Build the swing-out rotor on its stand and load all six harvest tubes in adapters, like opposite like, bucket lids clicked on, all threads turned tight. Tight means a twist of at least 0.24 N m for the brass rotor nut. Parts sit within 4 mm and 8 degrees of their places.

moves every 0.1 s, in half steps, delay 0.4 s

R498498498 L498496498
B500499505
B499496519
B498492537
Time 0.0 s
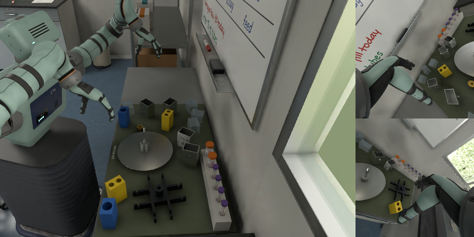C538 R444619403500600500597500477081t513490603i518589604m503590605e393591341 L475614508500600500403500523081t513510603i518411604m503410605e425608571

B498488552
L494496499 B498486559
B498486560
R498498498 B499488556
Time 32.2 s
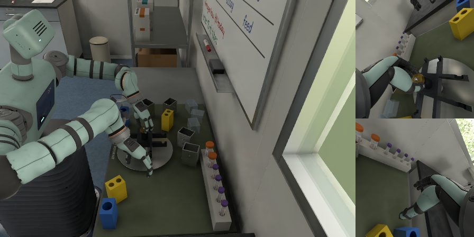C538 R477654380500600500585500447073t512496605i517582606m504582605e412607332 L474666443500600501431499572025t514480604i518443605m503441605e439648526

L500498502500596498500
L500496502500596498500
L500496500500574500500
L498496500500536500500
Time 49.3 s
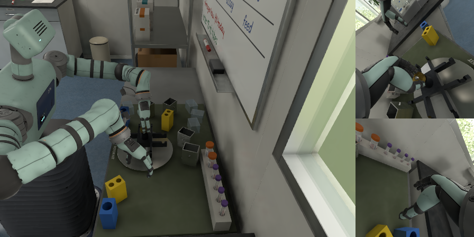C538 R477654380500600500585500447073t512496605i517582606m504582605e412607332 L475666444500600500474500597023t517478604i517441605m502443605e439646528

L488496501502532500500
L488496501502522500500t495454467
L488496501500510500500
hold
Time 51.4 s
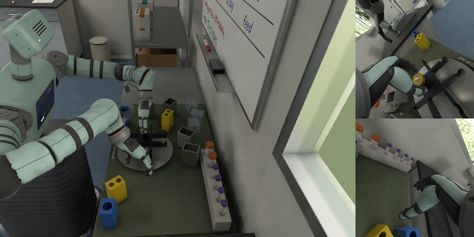C538 R477653380500600500585500447073t512496605i517582606m504582605e412607332 L474665444500600500491500600047t514490605i518431605m503431605e440645527

L498500502t499495500i500505500m500505500
L498504500
Li500505500m500505500
Lt500496500i500505500m500505500
L498498502t500496500i500505500m500505500
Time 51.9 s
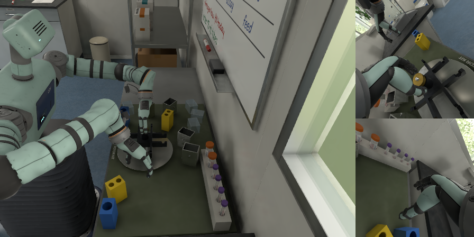C538 R477654380500600500585500447073t512496605i517582606m504582605e412607332 L474665444500600500491500600046t513490605i518431605m503432605e440646527

Lt500496500i500505500m500505500
Lt500495500i500506500m500505500
L498496502t500495500i500501500m501500500
Lt501490498i500507498m500504499
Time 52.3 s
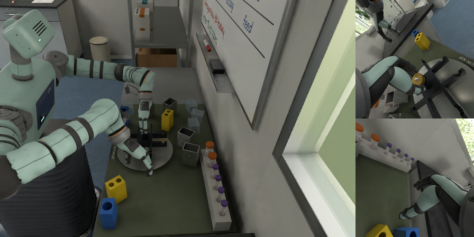C538 R477654380500600500585500447073t512496605i517582606m504582605e412607332 L474666444500600500491500600035t512485605i517437605m503438605e440646527

L498498504t503468487i499522492m500511495
Lt507453471i499534483m500519491
L498496502t508450465i499537479m501521490
Lt508450464i499537479m502523490
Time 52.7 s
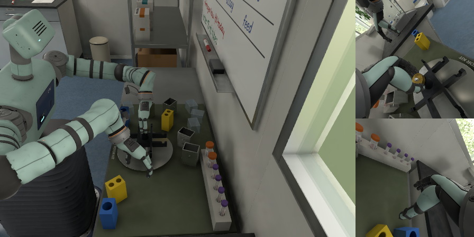C538 R477654380500600500585500447073t512496605i517582606m504582605e412607332 L474666444500600500491500600028t513482605i518441606m503441606e440646526

L502496502500500500500
L502498502500512500500t509451464
L500498502500526498500m501524489
L500498502500532500500
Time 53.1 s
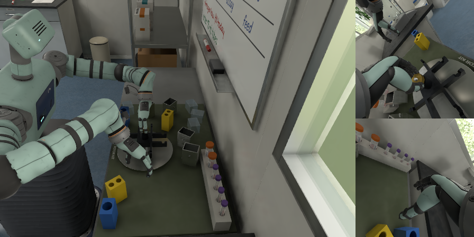C538 R477653380500600500585500447073t512496605i517582606m504582605e412607332 L474666444500600500492500600022t513478604i518444605m502442605e440646527

L500498502500534500500
L502496500500534500500
L502496500500532500500
L500496502500532498500
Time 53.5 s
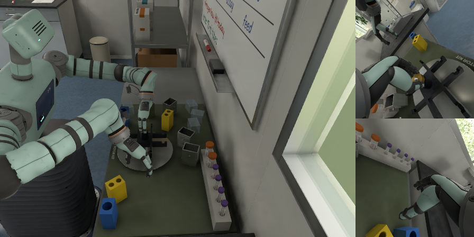C538 R477654380500600500585500447073t512496605i517582606m504582605e412607332 L474666444500600500501500600022t514477604i519444605m502442605e440646525

L500496502500530498500
L498496502500520500500t499453465i499537478m506519490
L498496504
hold
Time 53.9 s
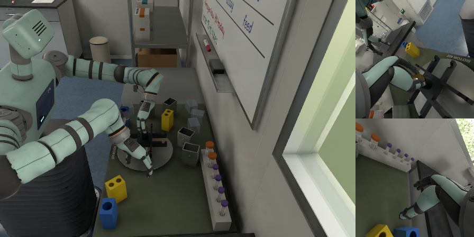C538 R477654380500600500585500447073t512496605i517582606m504582605e412607332 L474666444499600500526500596019t519477604i518445605m498446604e441645520

Lt496453466
L498496504500502498500
L498496504500512498500t495453465m505519489
L498496504500522500500
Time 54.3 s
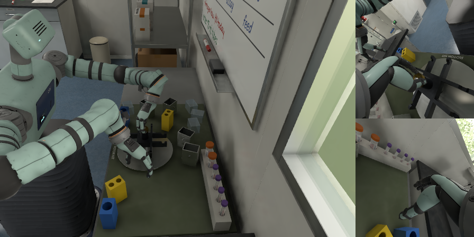C538 R477654380500600500585500447073t512496605i517582606m504582605e412607332 L474667444500600500540500592018t522476603i517444605m499447604e441644517

L498496504502526500500
L498496504502526500500t493453465i499536478m501521489
L495496506
L497496506500508498500
Lt495454466m506522487
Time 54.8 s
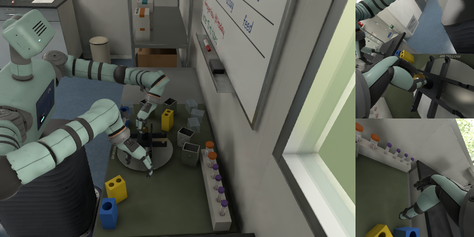C538 R477654380500600500585500447073t512496605i517582606m504582605e412607332 L474666444500600499549501587019t524476603i517444605m504444605e442643516

L504496496502502500500t496456467i497531481m506527484
hold
Lt497461477i497524488m505523489
Lt497486495i499506498m499509497
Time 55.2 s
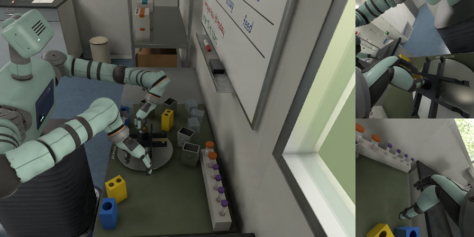C538 R477653381500600500585500447073t512496605i517582606m504582605e412607332 L473667445501600499557500582015t519473603i519448604m498443605e442642514

L511494495t501502500i500495501m498499500
Lt500503500i501494501m499498500
L506494497t498503500i500496500m498498500
L502490498t497503500i500499500
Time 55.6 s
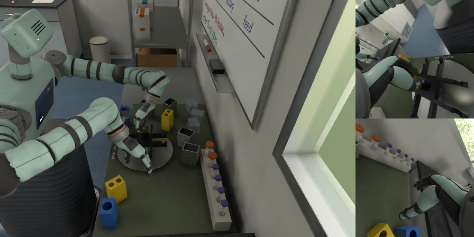C538 R476653381500600500585500447073t512496605i517582606m504582605e412607332 L472666445500600500558500582011t519471602i519452603m500443605e442642513

L500484500t496507500i499496500m500496500
L498476500t492513501i499489500m502491500
L496472500t492518501i497481500m502486500
L496474502t495518501i498481500m503484500
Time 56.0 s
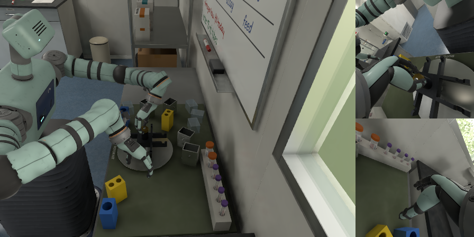C538 R477654380500600500585500447073t512496605i517582606m504582605e412607332 L474666444500600500558500582022t522476603i520443605m499440605e442641512

L498478504500494500500t498517500i499483500m503483499
L498488504500468500500t499512500i500489500m502487499
L498494502500440500500i500496500m501494500
L498496504498426500500e491526551
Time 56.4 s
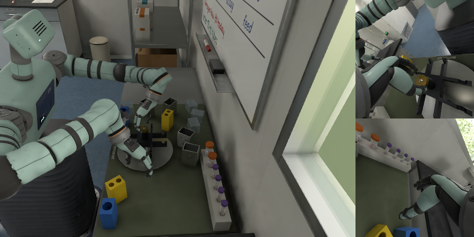C538 R477654380500600500585500447073t512496605i517582606m504582605e412607332 L474662444500600500558500582051t514492604i518428605m500429606e443639512

L497496508498428500500i500501500
L497490534498446500500
L498484564500466500500
L500482586500472500500
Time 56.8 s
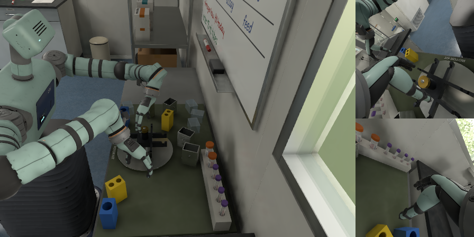C538 R477654380500600500585500447073t512496605i517582606m504582605e412607332 L474660444500600501530499595079t513506604i518415605m503414605e442639518

L501484599500470502500
L500486604500468502500
L500488604500468500500
L500490604500468500500
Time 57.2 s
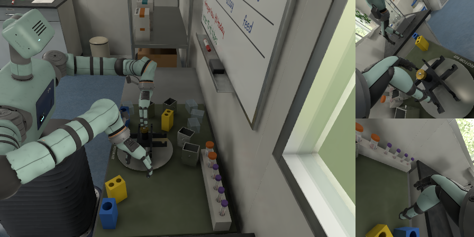C538 R477654380500600501585500447073t512496605i517582606m504582605e412607332 L474658453501600500492500600079t513506604i518415605m503415606e439641532

L502490605500468500500
L502490603502468500500
L500490602502468502500e449492555
L500490602500468502500
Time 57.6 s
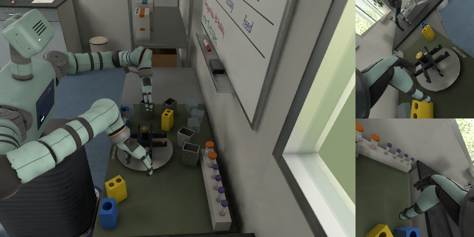C538 R477654380500600500585500447073t512496605i517582606m504582605e412607332 L475656476501600500468501595079t513506604i518415605m503415606e430639551

L500492602500468500500
L501494597502470500500
L500496586502474500500
L500498564500480500500
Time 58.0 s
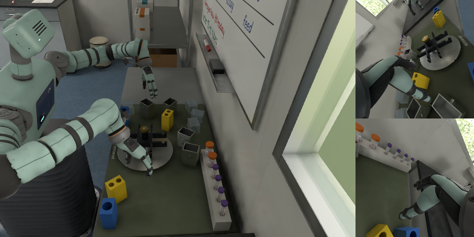C538 R477654380500600500585500447073t512496605i517582606m504582605e412607332 L475654499500600500446500584079t513506604i518415605m503415606e418637566

L500500540500486500500
L500500522
hold
L498496502500498500500
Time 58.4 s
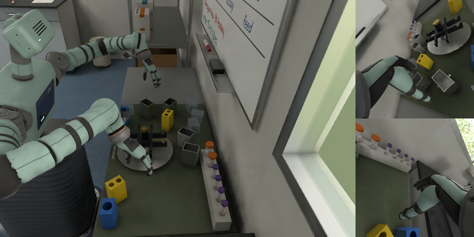C538 R477653381500600500585500447073t512496605i517582606m504582605e412607332 L475653519500600500429500570079t513506604i518415605m503415606e405633576

hold
hold
hold
hold
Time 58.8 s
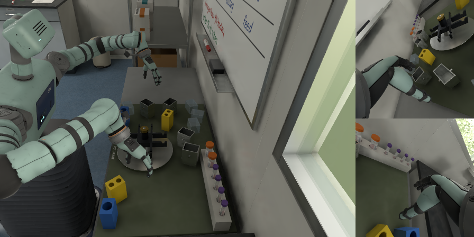C538 R477654381500600500585500447073t512496605i517582606m504582605e412607332 L476654523500600500426500567079t513506604i518415605m503415606e401633578

L498498498
L498498496
hold
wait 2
B504500500
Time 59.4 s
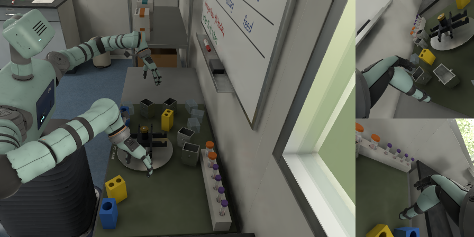C538 R477654381500600500585500447073t512496605i517582606m504582605e412607332 L476654523500600499425500567079t513506604i518415605m503415606e401632578

B513501500
B521502500
B522502500
B513501500
hold
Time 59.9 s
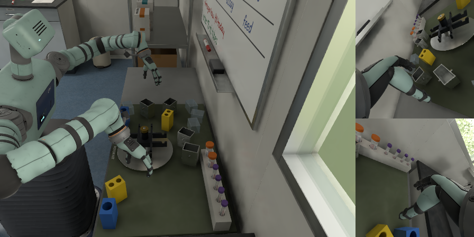C538 R477653381500600500585500447073t512496605i517582606m504582605e413607332 L476654523500600499425500567079t513506604i518415605m503415606e402633578

hold
hold
hold
hold
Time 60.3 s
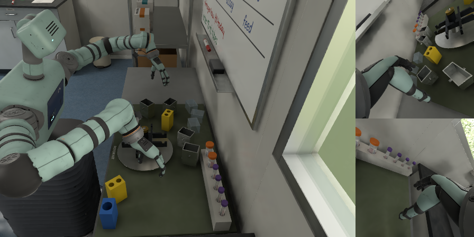C538 R488655382499600500585501447073t512496605i517582606m504582605e421608333 L486655525499600499425500567079t513506604i518415605m503415606e410633579

hold
L498496500
hold
hold
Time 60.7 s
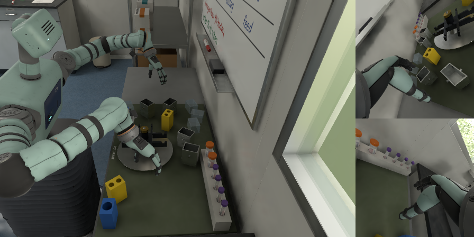C538 R484653382500600500585500447073t512496605i517582606m504582605e420607333 L483653524500600500425501567079t513506604i518415605m503415606e409632579

R510498523t500497500i500503500m500503500
R525504551
R535510576
R540514590
